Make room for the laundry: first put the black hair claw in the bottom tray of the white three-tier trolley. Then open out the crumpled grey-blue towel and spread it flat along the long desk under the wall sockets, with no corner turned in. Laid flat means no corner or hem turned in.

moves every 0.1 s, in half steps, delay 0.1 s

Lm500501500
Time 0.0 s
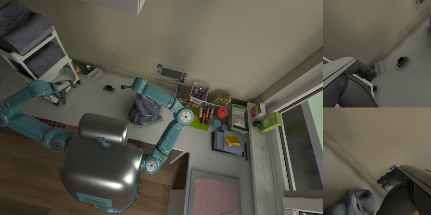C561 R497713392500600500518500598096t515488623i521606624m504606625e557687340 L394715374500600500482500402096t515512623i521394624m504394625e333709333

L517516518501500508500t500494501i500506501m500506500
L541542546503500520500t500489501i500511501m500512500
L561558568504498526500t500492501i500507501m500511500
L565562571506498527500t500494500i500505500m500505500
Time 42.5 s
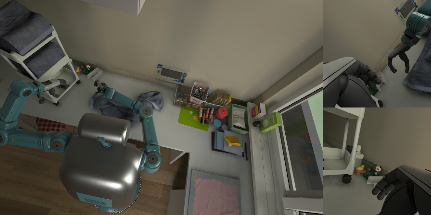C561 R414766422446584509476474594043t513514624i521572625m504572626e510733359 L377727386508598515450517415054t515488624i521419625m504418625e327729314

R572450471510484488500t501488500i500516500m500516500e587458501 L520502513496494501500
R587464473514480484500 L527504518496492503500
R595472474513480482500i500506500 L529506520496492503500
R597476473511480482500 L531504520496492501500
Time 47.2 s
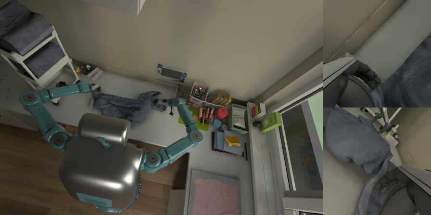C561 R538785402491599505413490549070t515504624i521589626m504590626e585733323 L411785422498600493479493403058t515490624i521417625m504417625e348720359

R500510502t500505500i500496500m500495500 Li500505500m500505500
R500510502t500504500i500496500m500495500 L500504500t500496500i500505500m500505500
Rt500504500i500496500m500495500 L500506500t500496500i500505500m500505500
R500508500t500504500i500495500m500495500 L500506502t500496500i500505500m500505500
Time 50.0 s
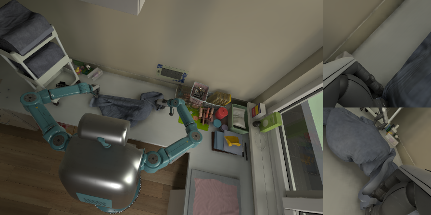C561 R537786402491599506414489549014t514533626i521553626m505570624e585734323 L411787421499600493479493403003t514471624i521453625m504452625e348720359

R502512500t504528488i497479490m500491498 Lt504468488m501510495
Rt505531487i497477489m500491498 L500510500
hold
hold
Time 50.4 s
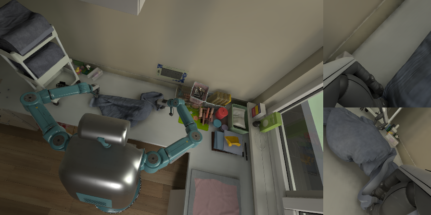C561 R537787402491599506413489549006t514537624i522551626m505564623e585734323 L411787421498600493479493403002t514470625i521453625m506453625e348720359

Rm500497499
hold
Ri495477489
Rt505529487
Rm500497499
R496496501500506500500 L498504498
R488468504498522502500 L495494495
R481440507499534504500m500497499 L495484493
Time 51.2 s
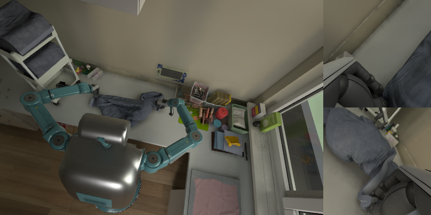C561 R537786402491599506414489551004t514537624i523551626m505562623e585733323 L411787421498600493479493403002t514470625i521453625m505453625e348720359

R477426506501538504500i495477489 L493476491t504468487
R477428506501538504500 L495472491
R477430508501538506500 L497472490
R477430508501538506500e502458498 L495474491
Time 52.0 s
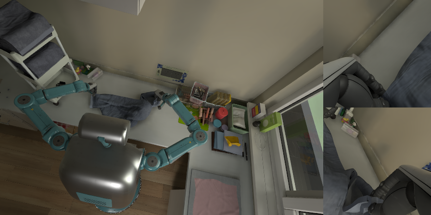C561 R527757405489599512454484588003t512538624i523551626m505561623e587718321 L409776417498600493479493403002t514470625i521453625m505453625e344718355

R479430507501538504500 L495476491
R483430509501538506500 L495474491
R487430510503538506500e477454520 L495474491
R492430511505536503500 L495474491502500500500
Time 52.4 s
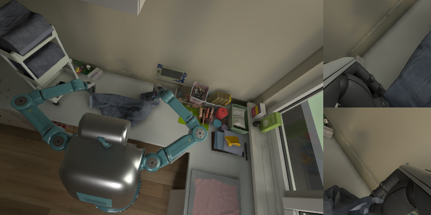C561 R523741407489598515481483597002t511539624i523551626m505561623e584711325 L407770415498600493479493403002t514470625i521453625m505453625e343717353

R496430513510536502500 L495474491504500499500
R500432514515536504500 L495476491504498499500
R504432516515534504500 L495474491504498499500
R506430515515534504500 L495474491506498499500
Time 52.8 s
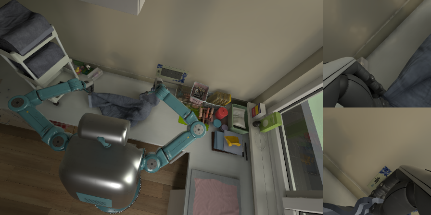C561 R522726410492597524509476597002t510539624i523551626m505561623e579702328 L406765413499600496479495402002t514470625i521453625m505453625e341716350

R506430515515534504500 L495474491506500499500
R509432517514534502500e471460510 L495476491506500499500
R509432517514534502500t509527488e465456511 L495476491506498497500
R509430517516536502500 L495474491506498497500
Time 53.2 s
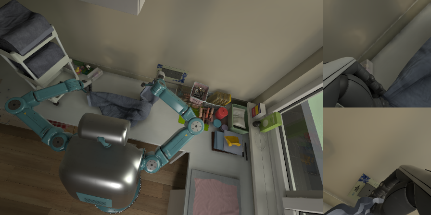C561 R524711414497593536533467588001t509540623i523551626m505562623e573694331 L405759411499600500480500402002t514470625i521453625m505453625e339715347

R509432517516536502500 L495474491504500499500
R509434517515534504500m500496499 L495476491504500499500
R509432517515534504500 L495476491506498499500
R507432517514534502500 L495474491506498499500
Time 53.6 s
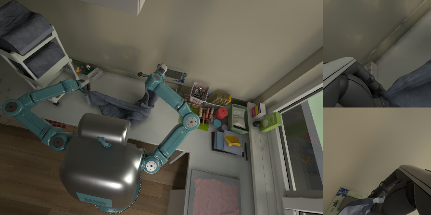C561 R526696418505589546556459572000t508541623i523550626m505562623e564687334 L404754410501600504481504402002t514470625i521453625m505453625e337715344

R507430519516536502500e439460513 L495474491506500499500
R506444515512528502500 L497480492504500499500
R503470506506514501500
R502496502502504500500 L500498500
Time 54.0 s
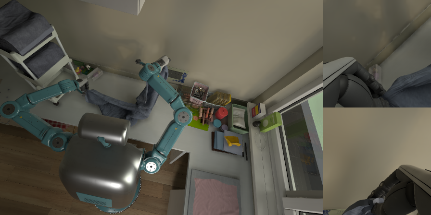C561 R528681422515584553572454552000t507541623i523550626m505562624e553679337 L403748408501600508481508402002t514470625i521453625m505453625e336715342

hold
hold
hold
R500500500
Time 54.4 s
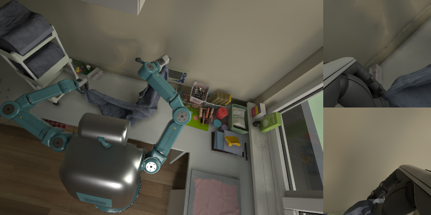C561 R528681422516583553573454550000t507541623i523550626m505562624e552679337 L403748408501600508481508402002t514470625i521453625m505453625e336715342

hold
hold
hold
hold
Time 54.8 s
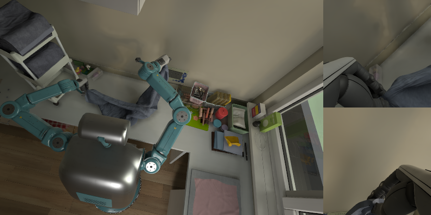C561 R528681422516583553573454550000t507541623i523550626m505562624e552679337 L403748408501600508481508402002t514470625i521453625m505453625e336715342

hold
hold
hold
hold
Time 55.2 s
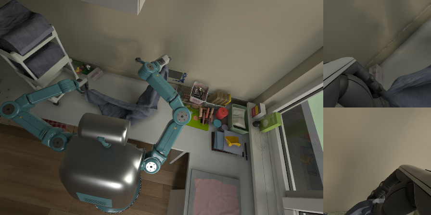C561 R528681422516583553573454550000t507541623i522550626m505562624e552679337 L403748408501600508481508402002t514470625i521453625m505453625e336715342

hold
hold
hold
hold
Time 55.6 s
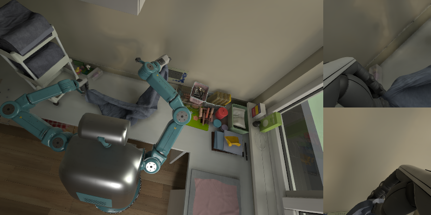C561 R528681422516583553573454550000t507541623i522550626m505562624e552679337 L403748408501600508481508402002t514470625i521453625m505453625e336715342

hold
hold
hold
hold
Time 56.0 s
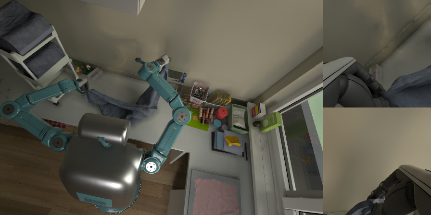C561 R528681422516583553573454550000t507541623i522550626m505562624e552679337 L403748408501600508481508402002t514470625i521453625m505453625e336715342

hold
hold
hold
hold
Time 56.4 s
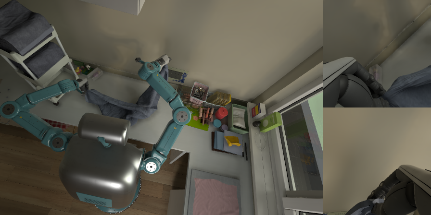C561 R528681422516583553573454550000t507541623i522550626m505562624e552679337 L403748408501600508481508402002t514470625i521453625m505453625e336715342

hold
hold
hold
hold
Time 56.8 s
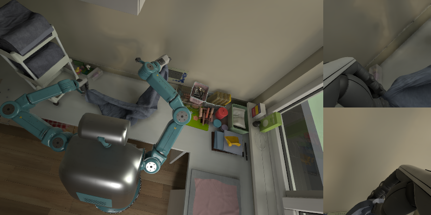C561 R528681422516583553573454550000t507541623i522550626m505562624e552679337 L403748408501600508481508402002t514470625i521453625m505453625e336715342

hold
hold
hold
hold
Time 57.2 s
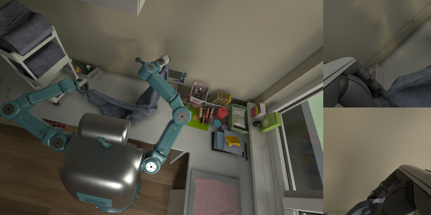C561 R528681422516583553573454550000t507541623i522550626m505562624e552679337 L403748408501600508481508402002t514470625i521453625m505453625e336715342

hold
hold
hold
hold
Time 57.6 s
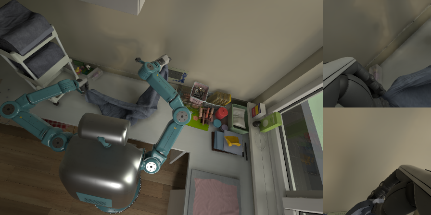C561 R528681422516583553573454550000t507541623i522550626m505562624e552679337 L403748408501600508481508402002t514470625i521453625m505453625e336715342

hold
hold
hold
hold
R538488484501514494500e500500502 L491462507504496499500e501484496
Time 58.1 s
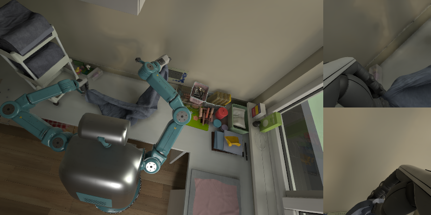C561 R528681422516583553573454550000t507541623i522550626m505562624e552679337 L403748408501600508481508402002t514470625i521453625m505453625e336715342

R576478468504528487500e517488479 L482426517508492499500
R593472460506534485500 L481410519510490499500
R591470458506534485500 L480410517508490499500
R589478462504534485500 L479414519508490499500
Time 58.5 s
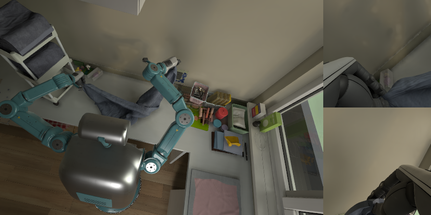C561 R544676415533580551577446534000t507542623i522550626m505562624e555677333 L400733411501599514487514402002t514470624i521453625m505453625e337710342

R592478466502536486500 L481414521508490499500
R591474462504536485500e513492480 L483412519508488499500
R591472462504534485500e515492478 L481412519510488500500
R592476464504534485500e515496480 L481416521510490500500
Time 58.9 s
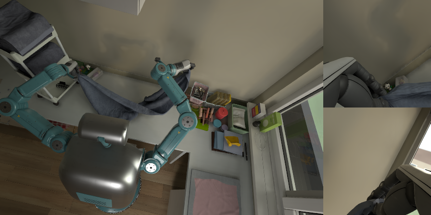C561 R565670407554574542577437512000t506542622i522549625m505562624e559676329 L395714416501598519495519402002t514469624i521453625m505453626e339704344

R594478466504534485500 L485418522510490499500
R594482466504532485500 L489422524510490499500
R594484468502528486500 L492426527510490500500
R597488469498524486500e522506483 L495428531510490502500
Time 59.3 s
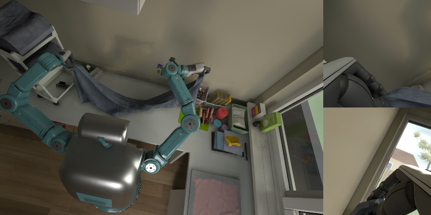C561 R586666400569566528570430492000t506542622i522549625m505562624e563677326 L392697421500597526503526403002t513469624i521453625m505452626e344698346

R599490471496520488500t512525489e523508480 L499432533512488502500
R599492471496516488500e526512482 L501436532512488502500m500511494
R601496473496516488500e526516484 L503438536512488502500
R601496473494516489500e523514489 L506440538512488502500t505468488e544474526
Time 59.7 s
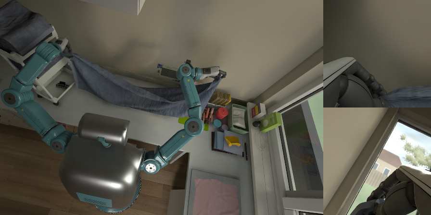C561 R608664393578560516562423484000t506542622i522549625m505562624e568679322 L392682428496594533510534406002t513469624i521453625m504452626e351690350

R599496473494516489500e522522497 L508440537512488502500
R599498473496516488500e521528503 L508444537512488502500
R599498475496516488500 L506442538514488502500
R590498480496516488500 L506450540512490500500
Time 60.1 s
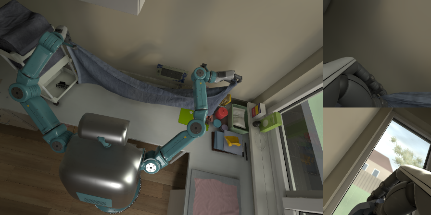C561 R630663387584554504554418480000t505542622i522548625m505562624e573683321 L393669437491591541518542411001t512469624i521453625m503452626e361684355

R575498491497514490500 L508460539510490500500
R552500508497506492500 L509476543508490501500
R532502522 L507488545504492501500
R517502532500500498500 L507496547502494502500
